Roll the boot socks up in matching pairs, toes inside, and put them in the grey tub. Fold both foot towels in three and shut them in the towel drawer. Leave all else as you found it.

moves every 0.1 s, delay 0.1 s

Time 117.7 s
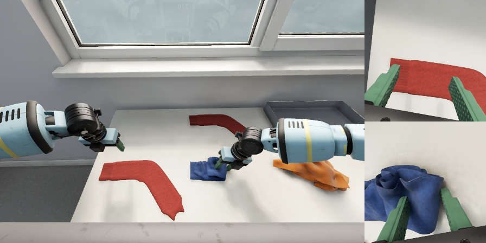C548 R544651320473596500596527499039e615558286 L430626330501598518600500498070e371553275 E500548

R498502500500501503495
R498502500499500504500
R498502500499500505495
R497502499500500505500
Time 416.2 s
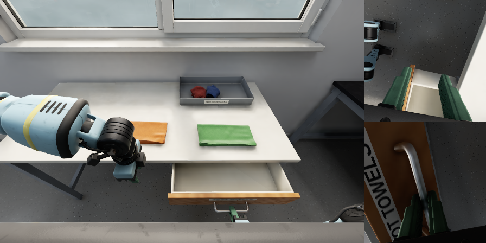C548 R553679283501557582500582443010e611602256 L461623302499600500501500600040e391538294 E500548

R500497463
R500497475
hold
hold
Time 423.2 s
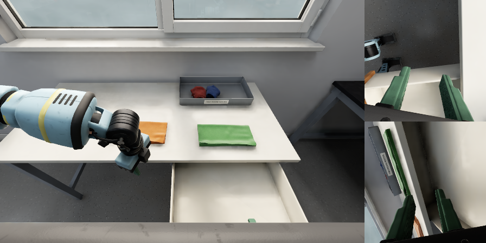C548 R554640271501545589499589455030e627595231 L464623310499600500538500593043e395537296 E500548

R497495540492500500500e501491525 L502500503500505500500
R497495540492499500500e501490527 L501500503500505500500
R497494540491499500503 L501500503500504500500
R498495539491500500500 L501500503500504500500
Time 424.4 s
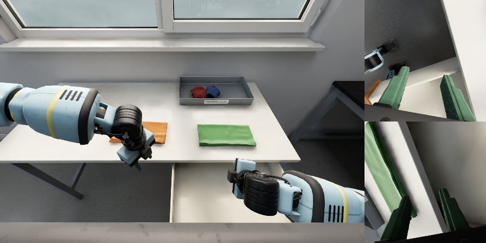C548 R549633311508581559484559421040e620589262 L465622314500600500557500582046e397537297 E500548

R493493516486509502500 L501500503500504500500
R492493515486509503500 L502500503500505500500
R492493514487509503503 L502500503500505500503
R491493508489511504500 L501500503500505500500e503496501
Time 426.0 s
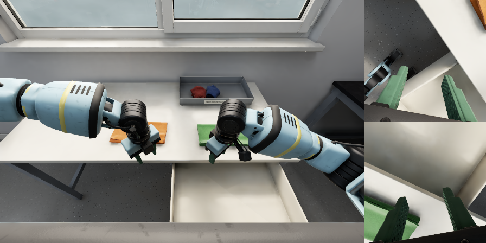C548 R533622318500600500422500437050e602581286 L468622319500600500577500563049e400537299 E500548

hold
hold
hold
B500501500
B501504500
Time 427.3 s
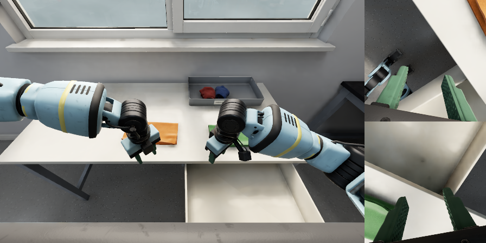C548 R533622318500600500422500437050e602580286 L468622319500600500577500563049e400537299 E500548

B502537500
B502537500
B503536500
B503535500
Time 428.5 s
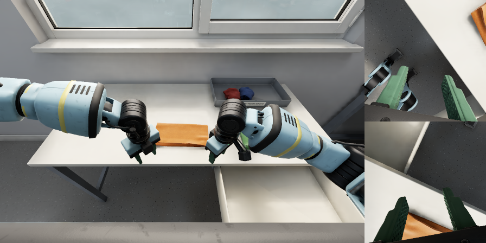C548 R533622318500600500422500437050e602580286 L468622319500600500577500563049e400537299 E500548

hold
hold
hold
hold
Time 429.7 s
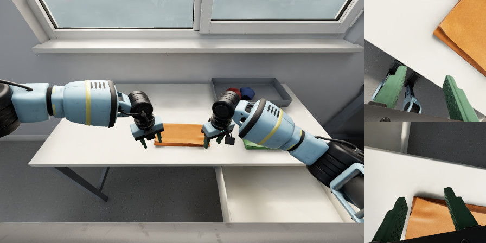C548 R532631340494600499406494467053e592583290 L470631342507600500594494534053e407546303 E500548

R497514537499517503504 L504514538502517497504
R497513538500516503500 L504513538502517497500
R498514537500516503500 L504513538501516497500
R498513535500516503500 L504513536501515497500
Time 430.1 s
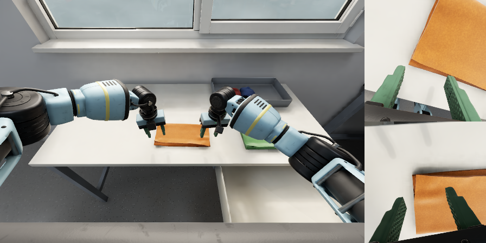C548 R531637356489599499401489491057e582582294 L472636359511599500599489509057e418555305 E500548

R498512533500515503500 L504512533502515497500
R499508523500510502500 L502508523502510498500
R499503510
L500500502
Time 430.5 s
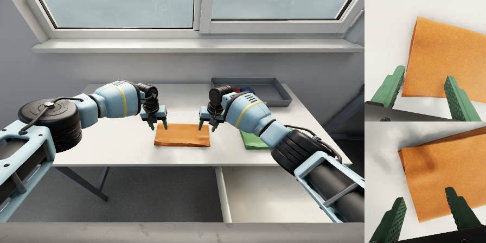C548 R531640366486599500401486506057e573580297 L473640368514599499599486495057e429561305 E500548

R500499500
hold
hold
R500506500 L500506500500501500500
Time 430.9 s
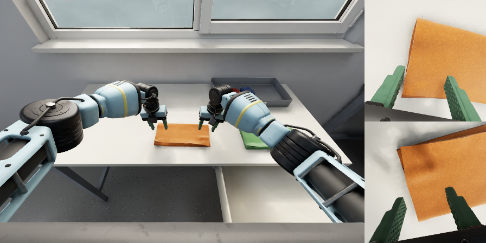C548 R531640366486599501401486506057e573580297 L473640368514599499599486495057e429561305 E500548

R500514500 L500513500
R499519500 L500519499
R499519500 L500519500
R500516500 L501516500
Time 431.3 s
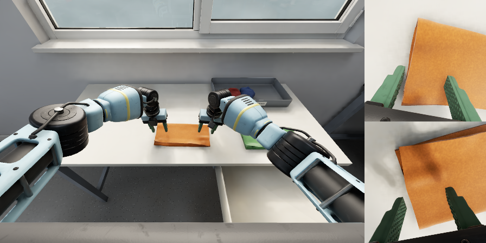C548 R530647366486599500401486506057e570582296 L473647368514599499599486494057e432566304 E500548

R500512500 L500511500
R499508500 L500508500
R500507500 L500508500
R500505500 L500505500
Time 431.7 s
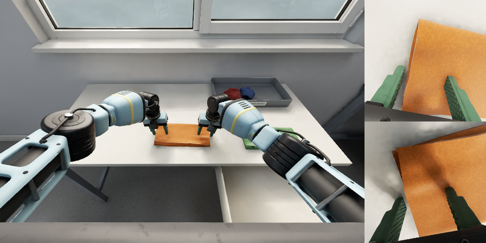C548 R530651366486599501401486505057e568583296 L473651369514599499599486494057e435568304 E500548

L500502500
hold
hold
R499502500500500500497 L501502500500500500497
R498503500500500501492 L502502500500500499492
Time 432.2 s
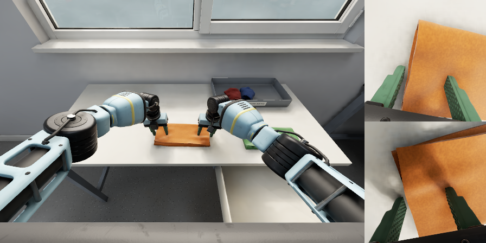C548 R530652366486599501401486506057e568583296 L473651369514599499599486494057e435569304 E500548

R497503500 L502502500
R499502500500501501495 L501502500499500499495
R498502500 L503502500
R499502500500500502496 L502502500500500499495
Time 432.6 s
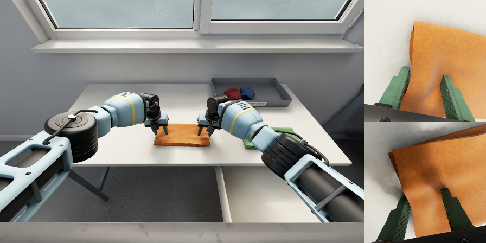C548 R529652366484599501402484506044e568583296 L474651369517599499598483494045e436569304 E500548

R498502500 L503502500500500498500
R498502500500500502495 L501502500500500498496
R497503500500500502500 L502502500500500498500
R499502500500500503495 L502502500500500497495
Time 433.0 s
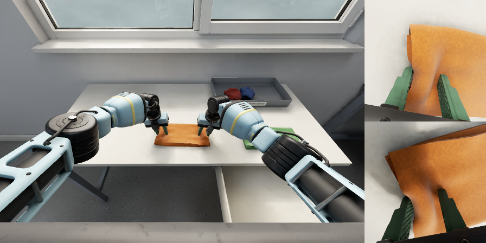C548 R528652366480598501402480506036e568584296 L475651369520598499598480494036e436570303 E500548

R498502500500500503500 L503502500500500497500
R499503500500500503495 L502502500499500497495
R497503500500500504500 L503502500499500496500
R498502501500500504495 L502502500500500496495
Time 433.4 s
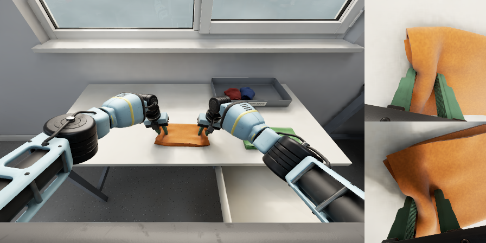C548 R527652366476597502403476506027e569585295 L476651369525597498597475494027e435571303 E500548

R497502500 L502502500
R497502500500500501494 L502502500500500499494
R497502500 L503501499
R498502500 L503501499
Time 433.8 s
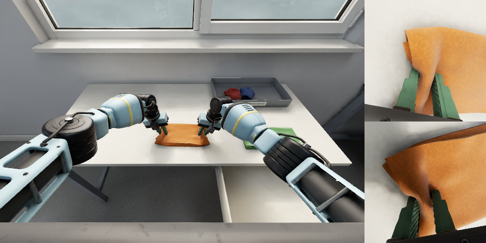C548 R526651367473596502404473505020e569585295 L477651369528596499596472494020e434571303 E500548

R498502500 L502502500
R499502500500500500490 L502502500500500500490
hold
hold
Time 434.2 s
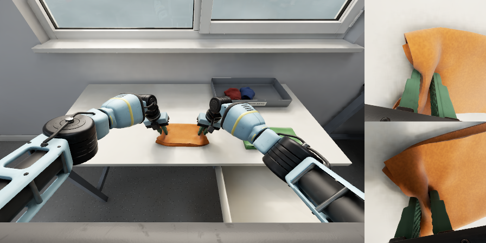C548 R525651367472596502404472505014e569585295 L478651369528596499596472494014e434571303 E500548

R500504499499500499493 L500502500499500501493
R500504499499500499493 L500502500499500500493
R501504499500500499494 L500503499500500500494
R501504499500500500494e503499501 L500503499500500500494
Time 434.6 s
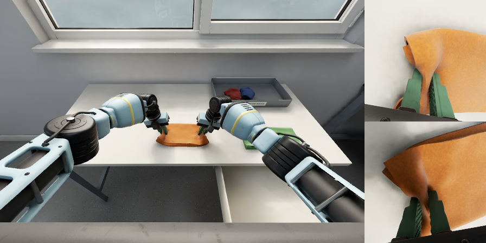C548 R525651367472596502404472505012e569585295 L478651369528596498596472494012e435571303 E500548

R501505499499500500494 L500503500500500500494
hold
hold
hold
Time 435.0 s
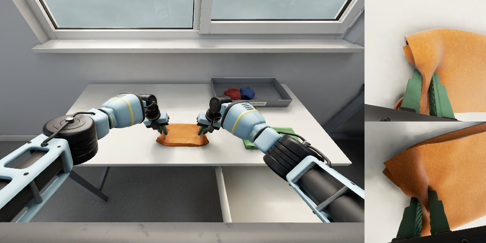C548 R525651367472596502404472505012e569584296 L478651369528596499596472494012e435571303 E500548

hold
R501500498 L500498499
R501495498 L500493498
R501492498 L500490498
R501488497 L500488497
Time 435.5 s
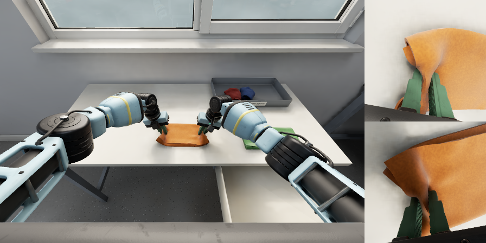C548 R525649366472596502404472505011e570584295 L478649368528596499596472494011e432569303 E500548

R500482490 L500482490
R500477483 L500477482500499500500e468477502
R500474480500499500500 L500474477
R500476481 L500476478499499500500
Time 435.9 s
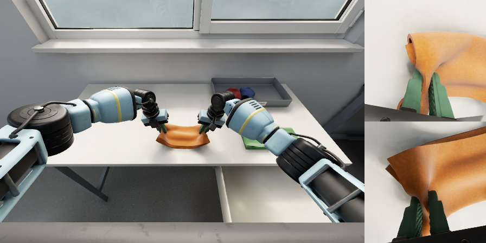C548 R525641361473596502404473505011e578585293 L478640363527596499596473495011e422563304 E500548

R500486487499499500500 L499486486
hold
hold
L501500501
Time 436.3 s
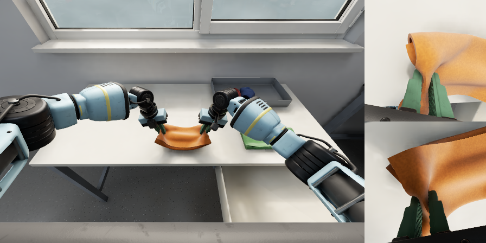C548 R525636357473596501404473504011e583585292 L478635358527596499596473495011e415557304 E500548

hold
hold
hold
L501500500
hold
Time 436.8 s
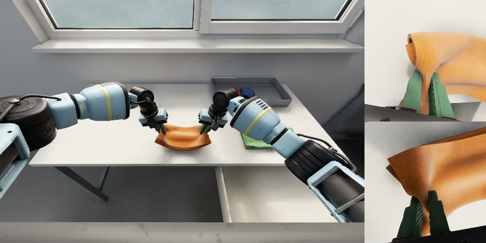C548 R525636357473596501404473504011e583585292 L478635358527596499596473495011e415557304 E500548

hold
hold
R499498480 L499499480500499500500
R499495460500499500500 L498496459
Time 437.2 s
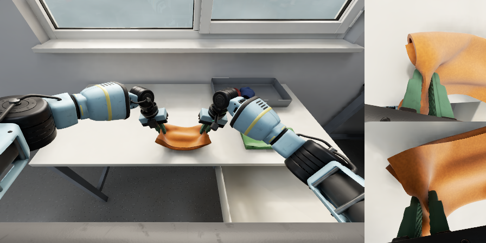C548 R525635354473596501404473504011e585586290 L478635355527596499596473496011e413556303 E500548

R500494451 L497494450500499499500
R500494452500499501500e529509481 L497494450
R500495453500498501500 L497496451499499500500
R500495453 L498496452e479489491
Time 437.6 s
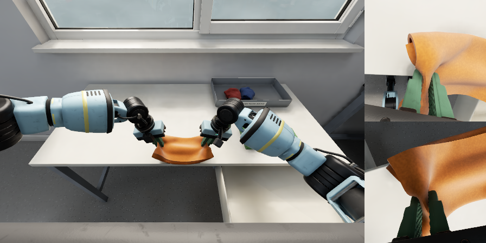C548 R525633336472596502404472503011e595590284 L477633336528596500596472497011e402552300 E500548

R499494452 L498495451500499500500e482489491
R500495455499499501500 L498495454
R500497472 L499497472499499499500
R500499490 L499500491
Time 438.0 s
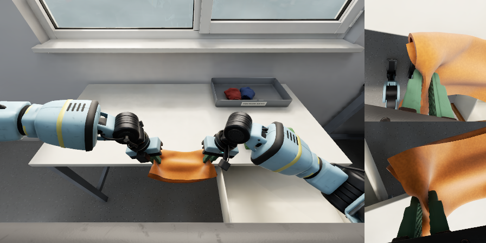C548 R524631316472596502404471501011e604593275 L476631316528596500596472498011e392548295 E500548

hold
hold
L500500500
R500500500
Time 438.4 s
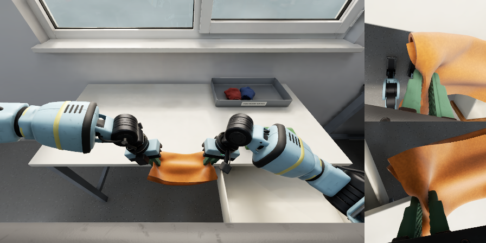C548 R524631316471596501404471502011e604593275 L476631316529596499596471498011e392548295 E500548

hold
B500499500
B500496500
B500493500
B499490500
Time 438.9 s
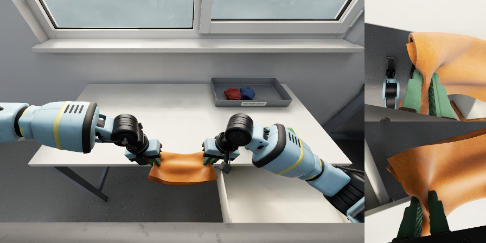C548 R524631316472596501404472502011e605593275 L476631316529596500596471498011e393548295 E500548

B499488500
B499485500
B499482500
B499479500
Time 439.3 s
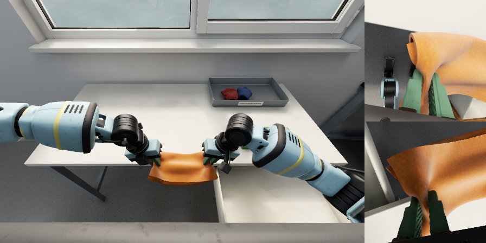C548 R524631316472596501404472502011e604593275 L476631316529596500596471498011e392548295 E500548

B499476500
B498474500
B498472500
B498470500
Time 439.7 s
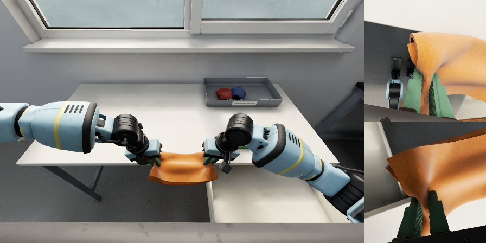C548 R524631316471596501404471502011e606593275 L476631316529596499596471498011e394548295 E500548

B498468500
B498466500
B498464500
B498463500
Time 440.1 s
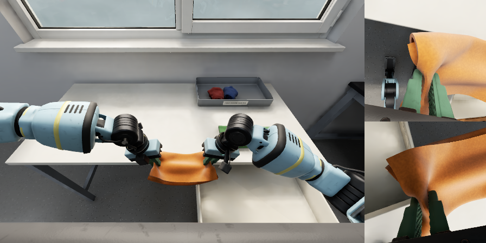C548 R524631316472596501404471502011e604593275 L476631316529596500596471498011e392548295 E500548

B498462500
B497461500
B497461499
B497461499
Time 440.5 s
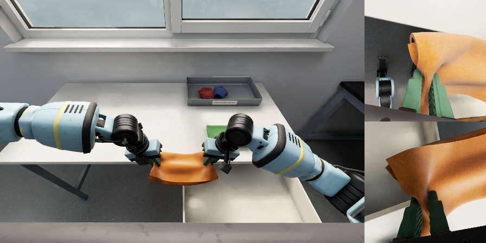C548 R524631316471596501404471502011e606593274 L476631316529596499596471498011e394548295 E500548

B498461500
B498460500
L500500500 B498461500
B498461500
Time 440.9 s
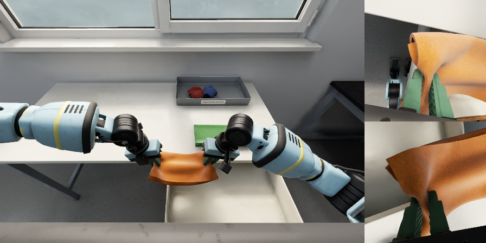C548 R524631316472596501404471502011e606593275 L476631316529596499596471498011e394548295 E500548

B498462500
B497464500
B497465500
B498466500
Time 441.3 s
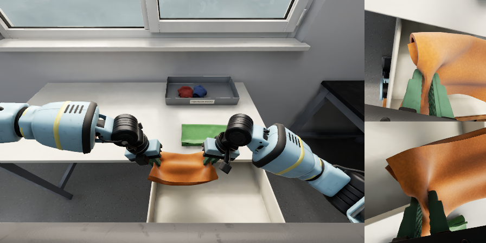C548 R524631316471596501404471502011e606593275 L476631316529596499596471498011e394548295 E500548

B498468500
B498470500
B499472500
B499474500
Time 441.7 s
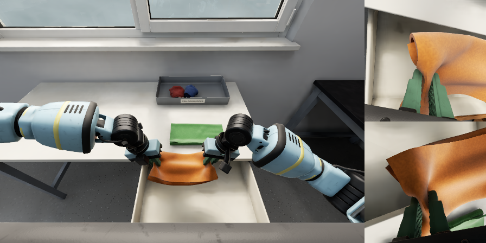C548 R524631316471596501404471501011e605593275 L476631316529596500596471498011e393548295 E500548

B499477500
B498480500
B499482500
B499485500
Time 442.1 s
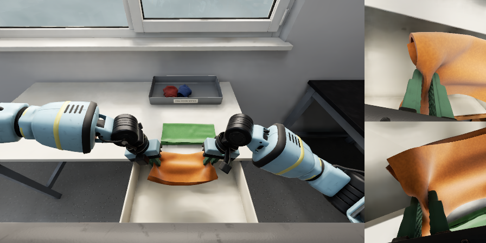C548 R524631316471596501404471501011e605593275 L476631316529596500596471498011e393548295 E500548

B499488500
B499490500
B500493500
hold
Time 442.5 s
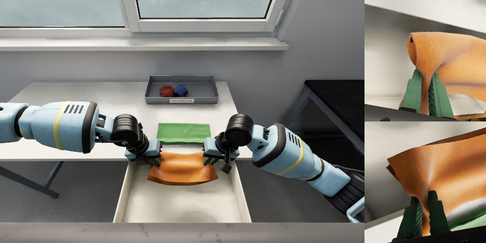C548 R524631316471596501404471502011e604593275 L476631316529596500596471498011e392548295 E500548

hold
hold
hold
hold
